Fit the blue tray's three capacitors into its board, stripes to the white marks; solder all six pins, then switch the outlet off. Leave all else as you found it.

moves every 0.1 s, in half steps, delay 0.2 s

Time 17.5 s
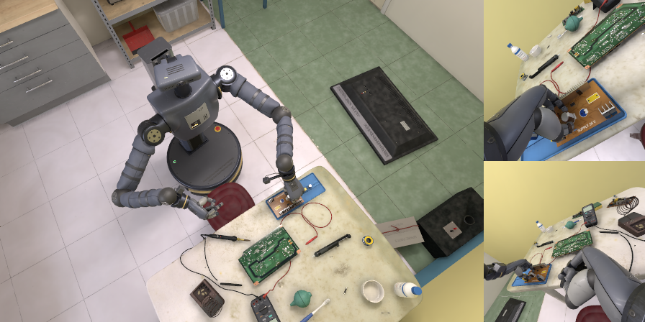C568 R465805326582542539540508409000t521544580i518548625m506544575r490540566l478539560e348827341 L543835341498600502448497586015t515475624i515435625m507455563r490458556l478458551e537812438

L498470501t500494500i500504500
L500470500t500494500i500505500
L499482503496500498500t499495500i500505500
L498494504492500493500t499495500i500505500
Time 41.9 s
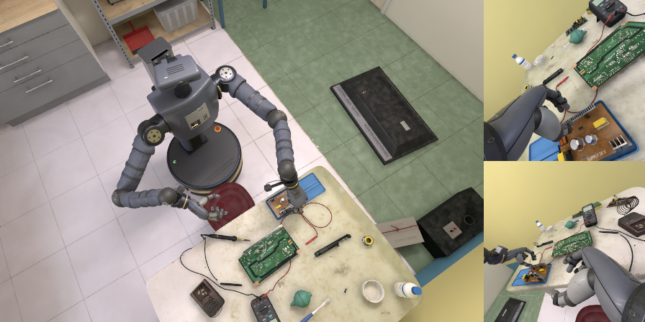C568 R465805326582542539540508409085t515497625i519600626m504593626r488580623l474569609e348827341 L544825330500600500449500586025t515472624i523433625m506431625r491460562l478460556e531803427

Rt500496499r500508499l501509496 Lt500499500m500501500
Lt500504501i500498501m500500501r500500502l500500502
Rm500501500
hold
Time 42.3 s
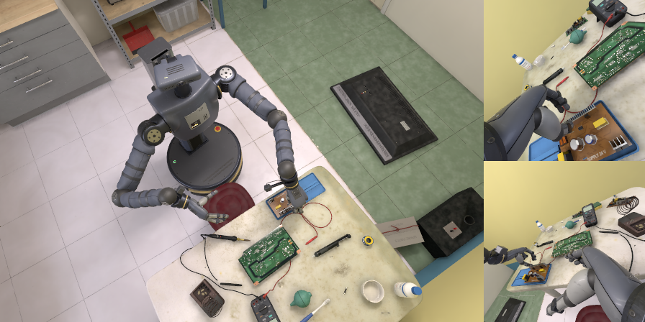C568 R465805326582542539540508409096t515489623i521605624m504606625r488606622l472602604e348827341 L544825330500600500449500586023t515471624i523434625m506432625r490459561l479460555e531803427

Lt500501500r500500502l500500502
Lr500500502
Lr500500502
L500504500
L501524502r500501501l501501501
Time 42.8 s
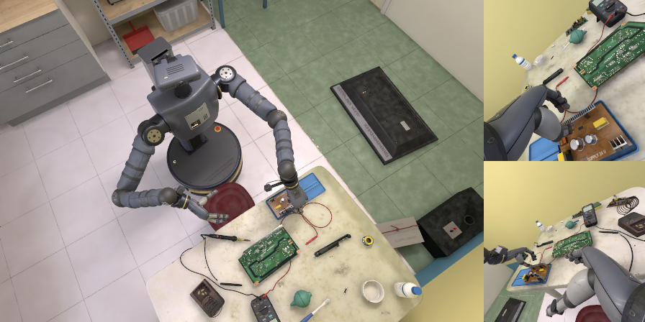C568 R465805326582542539540508409096t515488623i521605624m504606625r488607622l472604603e348827341 L544825330500600500449500586028t515475624i523432626m506431626r490459565l478460559e531803427

L501542502t500496500i500505500m500505500
L503540501t500495500i500506500
L500526500t500495500i500506500m500506500
Lt500495500i500506500m500506500
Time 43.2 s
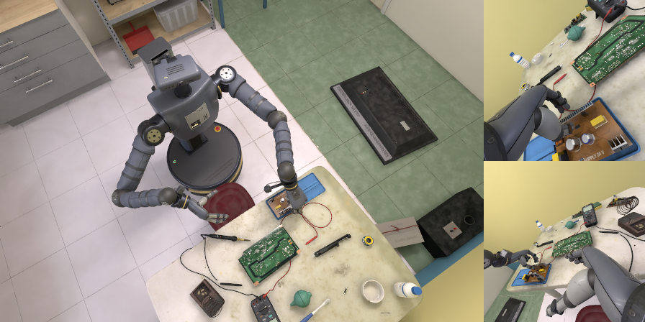C568 R466805326582542539540508409096t515488623i521605624m504606625r488607622l472604603e348827341 L545832330500600500449500586022t515472624i523435626m506435626r490460566l479461560e531807428

L500502500t500496500i500506500m500506500
L500500500t500496500i500506500m500506500
Lt500495500i500507500m500506500
Lt500499499i500503499m500501499
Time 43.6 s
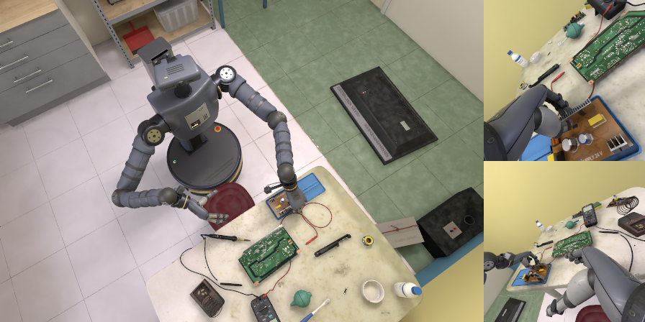C568 R465805326582542539540508409096t515488623i521605624m504606625r488607622l472604603e348827341 L545833330500600500449500586010t515467625i524442626m506442626r490460566l479461560e531808428

Lt502479492i498511495m499510494r500500498l500500499
Lt505461479i496520490m499518489r500500497l500500497
Lt508451468i494526486m498524485r500500497l501500497
Li497526485r500500497
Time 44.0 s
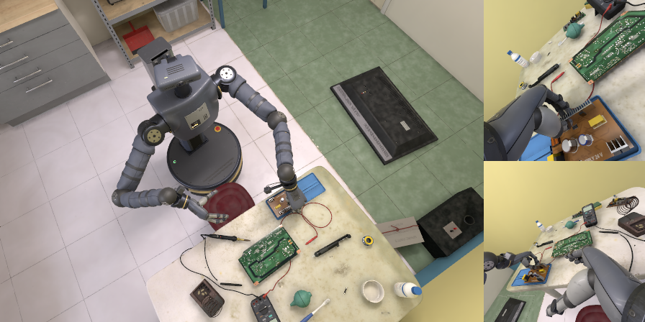C568 R465805326582542539540508409096t515488623i521605624m504606625r488607622l472604603e348827341 L545833330500600500449500586006t514465624i521444625m505444625r490460564l479461558e531808428

Li500528485m500522486r500500497l501499497
Lt506453469i496527485r500500497
Li495526486r500500497l500500498
Lr500499497l500500498
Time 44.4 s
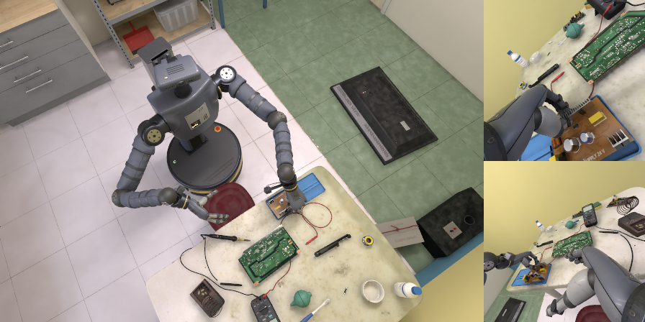C568 R465805326582542539540508409096t515488623i521605624m504606625r488607622l472604603e348827341 L545834330500600500449500586005t517464624i523444625m506445624r490460561l479460555e531808428

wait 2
Lr500499498l500499499
hold
L500496500
L500490500r499499499l500499499
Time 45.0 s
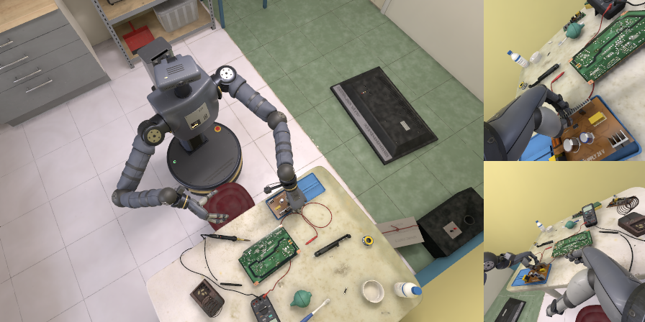C568 R466805326582542539540508409096t515488623i521605624m504606625r488607622l472604603e348827341 L545833330500600500449500586005t516464624i523444625m506445625r490459557l479460552e531808428

L501480502
L501458502495498507500
L502436503490498515500
L501428506483498523500
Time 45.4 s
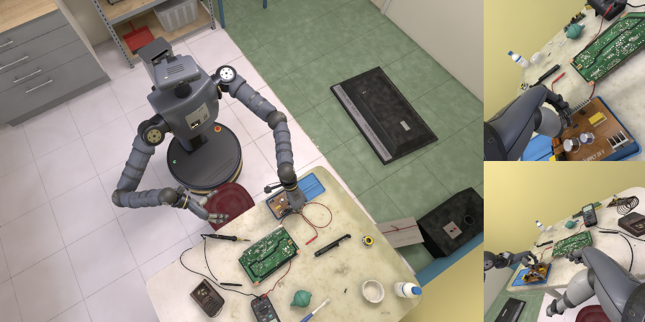C568 R466805326582542539540508409096t515488623i521605624m504606625r488607622l472604603e348827341 L545831330499600499449500586005t516464624i523444625m506445625r490458556l478459551e531806428

L500434507480498530500e515488519
L494454510479498531500e519502521
L489474513479498531500e519524528
L487488514479498531500e517538534
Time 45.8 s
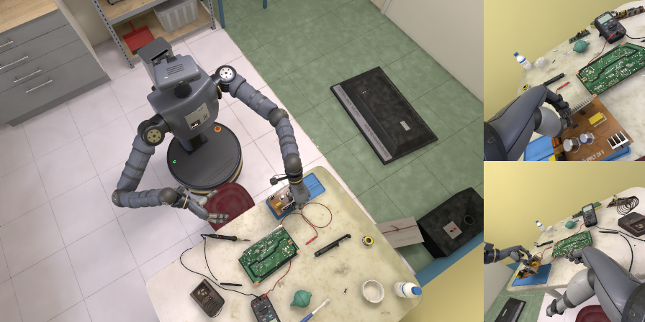C568 R466805326582542539540508409096t515488623i521605624m504606625r488607622l472604603e348827341 L544816330481597486447502585005t516464624i523444625m506445625r490458556l478459551e534804432

L486490512479498531500
L485492513479498531500
R501500502 L485492513477498532500
R520496507499496498500 L485492513477498532500
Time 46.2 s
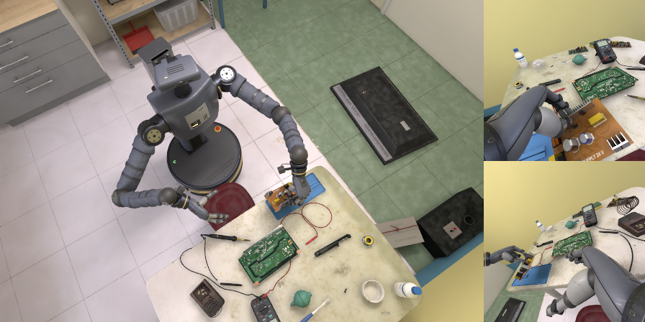C568 R466805326582542539540508409096t515488623i521605624m504606625r488607622l472604603e348827341 L540813332460587470445504584005t516464624i523444625m506445625r490458556l478459551e537813438

R546492515500488496500 L486494515480498533500
R573486523499482494500 L485494513480498533500
R590482529498478492500 L484494512479498531500
R597482532498478489500 L485494513479498531500t505453469m498522486r500499500
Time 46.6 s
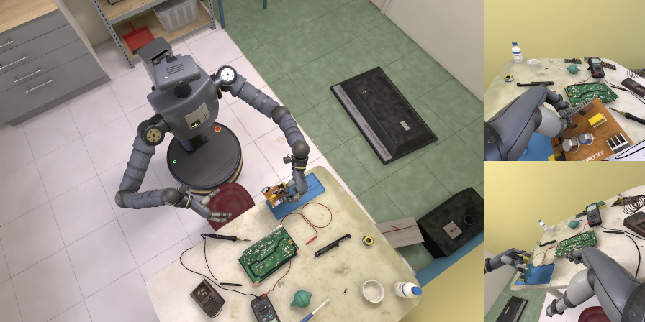C568 R472804329580540544545507411096t515488623i521605624m504606625r488607622l472604603e359830338 L536811335442569456443504582005t516464624i523444625m506444625r490458556l478459551e538823444

R598482534498478489500 L485494513477498532500
R586484529498480492500 L482494513477498532500
R569486523499484494500 L482494513479498531500
R539490512500490496500 L481494511479498531500i495523487m498525484
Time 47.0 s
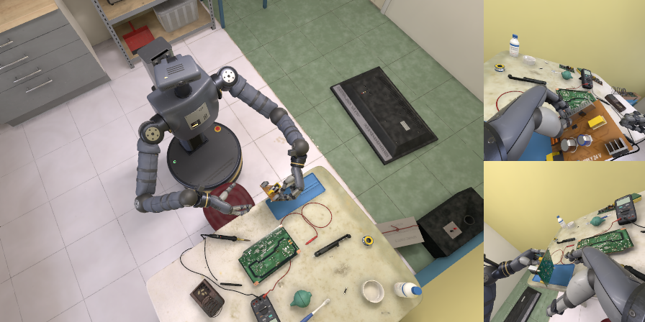C568 R493800336574536557560502420096t515488623i521605624m504606625r488607622l472604603e381833335 L532809337430545445440505580005t513464623i523445625m507443625r490457556l478459551e534835449

R512496505 L481494511479498531500
L479496512477498532500t512454470i495522488m498527483
L479496512477498532500
L481496511479498531500
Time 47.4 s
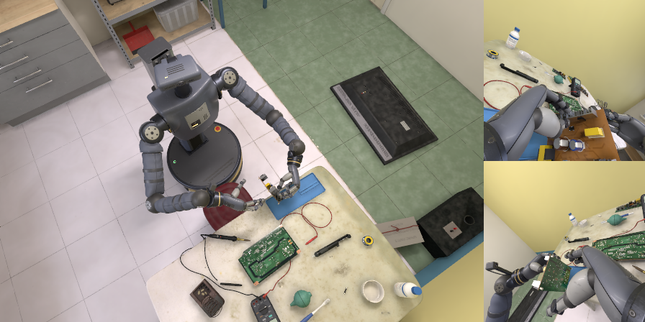C568 R500799339571534562566500424096t515488623i521605624m504606625r488607622l472604603e387833335 L528807339423518438438504578004t509463623i523447624m506441625r490457556l478459551e528846453

L480494509479498531500e461542509
L478494510479498531500t514454469
L478494510479498531500
L482496508481498527500e461532504
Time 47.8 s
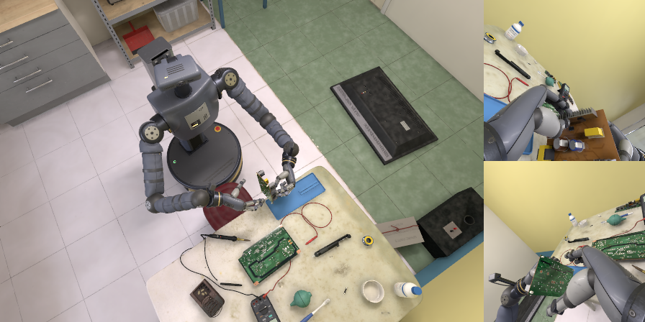C568 R500799339571534561565500424096t515488623i521605624m504606625r488607622l472604603e386833335 L524805342424489437436502577005t510464623i524447624m506441625r490457556l478459551e519856455

L487496505485498522500e478520510
L490498503489500513500e492510509
L497500502496500505500
hold
